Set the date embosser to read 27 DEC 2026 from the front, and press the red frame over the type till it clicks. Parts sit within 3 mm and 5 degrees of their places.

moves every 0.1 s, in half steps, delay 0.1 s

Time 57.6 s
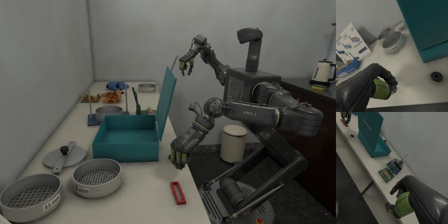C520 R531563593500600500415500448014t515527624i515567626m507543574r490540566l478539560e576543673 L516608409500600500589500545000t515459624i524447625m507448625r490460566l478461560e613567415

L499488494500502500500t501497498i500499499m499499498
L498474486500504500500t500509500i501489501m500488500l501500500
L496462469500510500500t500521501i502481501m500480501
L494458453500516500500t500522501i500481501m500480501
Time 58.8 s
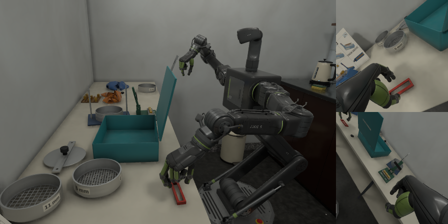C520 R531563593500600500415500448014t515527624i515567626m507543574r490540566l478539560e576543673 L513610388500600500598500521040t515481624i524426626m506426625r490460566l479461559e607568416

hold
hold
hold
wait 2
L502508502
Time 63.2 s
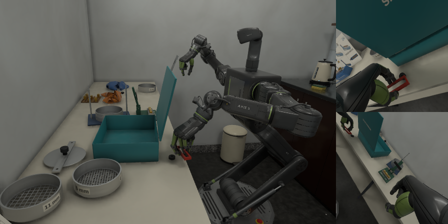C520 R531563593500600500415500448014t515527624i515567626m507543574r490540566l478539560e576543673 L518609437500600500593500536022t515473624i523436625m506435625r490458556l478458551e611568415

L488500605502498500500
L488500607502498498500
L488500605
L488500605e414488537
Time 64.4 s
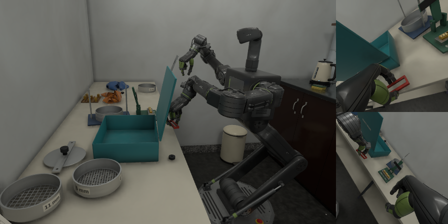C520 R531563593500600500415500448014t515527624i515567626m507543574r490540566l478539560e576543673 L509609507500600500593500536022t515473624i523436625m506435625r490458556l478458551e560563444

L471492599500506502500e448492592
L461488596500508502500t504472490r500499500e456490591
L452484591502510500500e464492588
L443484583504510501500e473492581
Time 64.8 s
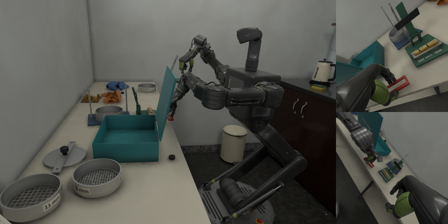C520 R531563593500600500415500448014t515527624i515567626m507543574r490540566l478539560e576543673 L503608529500600500595500533022t515473624i523436625m506436625r490457556l478458551e548562464

L435482578504512502500e480490580
L434478576502512502500
L432476574502512502500
L439486565504512502500
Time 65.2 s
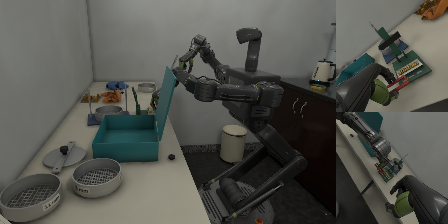C520 R531563593500600500415500448014t515527624i515567626m507543574r490540566l478539560e576543673 L489605547501600501597499525022t515473624i523436625m506436625r490457556l478458551e543560482

L449498554503510504500
L466512532501506504500
L484520512
L496516499
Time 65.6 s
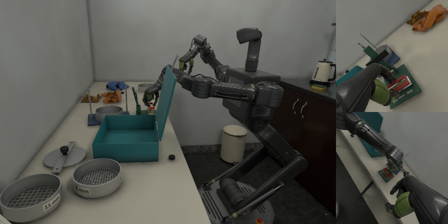C520 R531563594500600500415500448014t515527624i515567626m507543574r490540566l478539560e576543673 L478605560500600502598500518022t515473624i523436625m506436625r490457556l478458551e542562497

hold
hold
hold
hold
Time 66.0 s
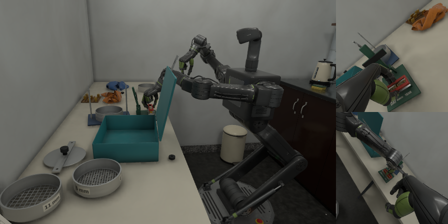C520 R531563593500600500415500448014t515527624i515567626m507543574r490540566l478539560e576543673 L477607560499600502598500518022t515473624i523436625m506436625r490457556l478458551e542563497

hold
hold
L502498496
Li499514496
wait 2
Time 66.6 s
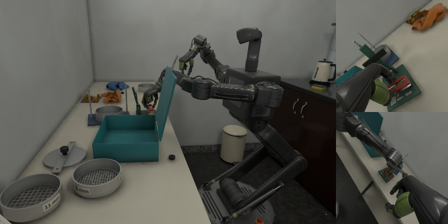C520 R531563593500600500415500448014t515527624i515567626m507543574r490540566l478539560e576543673 L477607560499600502598500518022t515472624i524436625m506435625r490457556l478458551e542563497

L502496498
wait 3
L502500496498500500500
L501502492496496498500
L499504492496494498500
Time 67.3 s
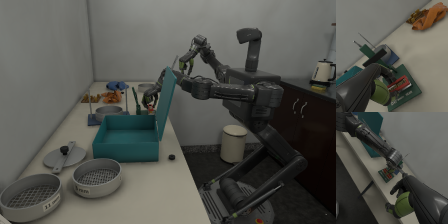C520 R531563593500600500415500448014t515527624i515567626m507543574r490540566l478539560e576543673 L477607559500600501598500518022t515473624i525436626m507435625r490457556l478458551e542563497

L501506494
L502508496
L502508498
L502508498
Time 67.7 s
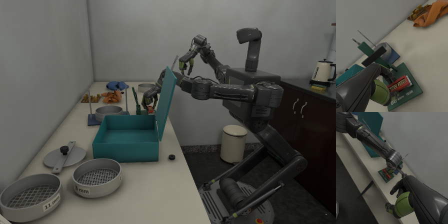C520 R531563593500600500415500448014t515527624i515567626m507543574r490540566l478539560e576543673 L477609558501600500598499520022t515473624i525436626m507435625r490457556l478458551e542564498

L502508498
L502506498
hold
hold
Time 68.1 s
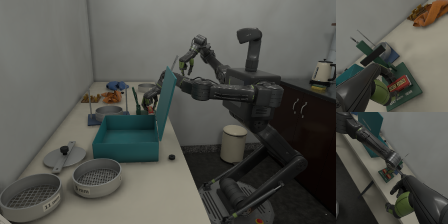C520 R531563593500600500415500448014t515527624i515567626m507543574r490540566l478539560e576543673 L476610558500600500598500520022t515473624i525436626m507435625r490457556l478458551e542565498

L502512498t504466485i497517494m499515493
L502518498t507451471i495526488m498524487
L502522498t509446465i495529486m498526485
L502528498m497527485e499504504
L502534498e500508502
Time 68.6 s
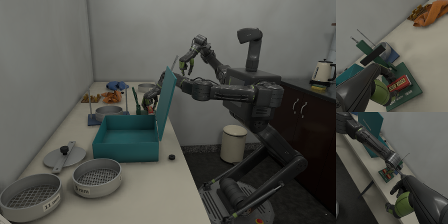C520 R532563593500600500415500448014t515527624i515567626m507543574r490540566l478539560e576543673 L477611558499600500598501521020t516472624i525437625m509436624r490457556l478458551e542565498

L502538496t509447465
L501538494
L501538494
hold
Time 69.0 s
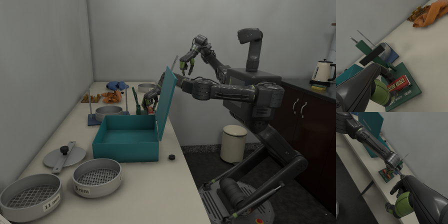C520 R532563593500600500415500448014t515527624i515567626m507543574r490540566l478539560e576543673 L476611559498600500598502520020t514472624i522436625m506436624r490457556l478458551e542565498

hold
L501526494
L501514494
L501504494
L501494494
L503494494
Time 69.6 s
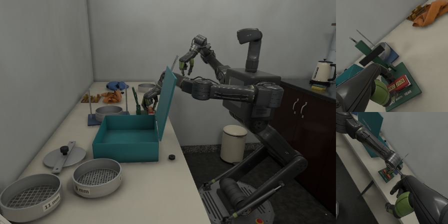C520 R531563594500600500415500448014t515527624i515567626m507543574r490540566l478539560e576543673 L476611559500600500598500520020t514472624i522436625m506436624r490457556l478458551e542564498

L503494494
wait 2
Lt504469488i499516495m499515494
L501496496t500501500i500501500m500501500
Lt500502500i500498500m500498500
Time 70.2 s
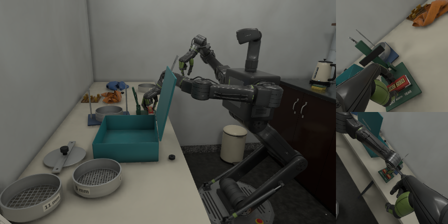C520 R531563593500600500415500448014t515527624i515567626m507543574r490540566l478539560e576543673 L476611559500600500598500520021t514472624i522436625m506436625r490457556l478458551e542564498

L502492496t500503500i499496500m500496500
L504474497t500509500i500489500m500489500r500501502l500501501
L506452499t500515500i500485500m500485500r500500504l500500503
L520432503t501511500i501490500m500490500r500501504l500501503
